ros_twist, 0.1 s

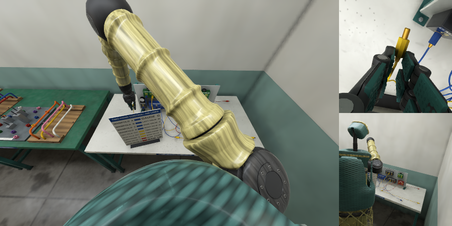R 831 -156 187, 7 -3 -100, -39 -92 -1, 14. Base. Head -34 49. Camera 115 -44 873, 54 -36 -76, -56 -83 0

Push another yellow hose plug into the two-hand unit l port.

twist: {linear: {x: -0.101, y: -0.092, z: 0.188}, angular: {x: 0.07, y: -0.03, z: -0.11}}
gripper: {position: 0.000}
cmd_vel: {linear: {x: 0.000, y: 0.000}, angular: {z: 0.00}}
head: {pan: 0.00, tilt: 0.00}
